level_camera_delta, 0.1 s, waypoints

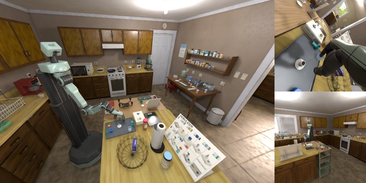R -181 802 734, 13 95 -29, 96 -5 26, 32, tips 19 21 149, 20 91 150, 8 52 89, -13 49 80. Base. Camera 1822, 1 49 87, 100 -1 0

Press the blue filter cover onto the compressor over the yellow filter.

R452509478499496502499t500500500i500500500m500500500r500500499
